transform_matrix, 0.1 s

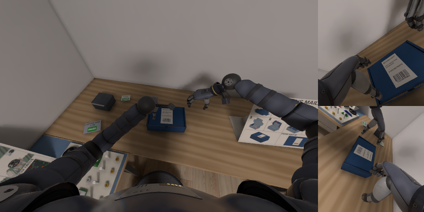R 514 -235 152, -1 -5 -100, 29 96 -5, 70, tips 15 4 124, 21 89 125, 4 89 125, -13 90 122, -28 92 108. L 497 20 143, 4 -1 -100, -99 9 -4, 96, tips 15 9 124, 21 -102 125, 4 -102 125, -13 -103 122, -28 -102 103. Base. Head -1 52. Camera 125 -1 663, 61 -1 -79, -1 -100 0
right matrix: -0.957 0.290 -0.015 0.514 0.291 0.955 -0.052 -0.235 -0.001 -0.054 -0.999 0.152; gripper: 0.070; thumb: 0.015 0.004 0.124; index: 0.021 0.089 0.125; middle: 0.004 0.089 0.125; ring: -0.013 0.090 0.122; little: -0.028 0.092 0.108
left matrix: -0.095 -0.995 0.041 0.497 -0.995 0.095 -0.006 0.020 0.002 -0.041 -0.999 0.143; gripper: 0.096; thumb: 0.015 0.009 0.124; index: 0.021 -0.102 0.125; middle: 0.004 -0.102 0.125; ring: -0.013 -0.103 0.122; little: -0.028 -0.102 0.103
base: 0.000 0.000 0.000
head: -0.010 0.911

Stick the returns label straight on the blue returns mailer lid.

right matrix: -0.957 0.290 -0.014 0.514 0.291 0.955 -0.052 -0.235 -0.001 -0.054 -0.999 0.152; middle: 0.004 0.090 0.125; little: -0.028 0.091 0.109
left matrix: -0.095 -0.995 0.036 0.494 -0.996 0.094 -0.005 0.066 0.002 -0.037 -0.999 0.157; middle: 0.004 -0.102 0.126; ring: -0.013 -0.102 0.122; little: -0.027 -0.102 0.103
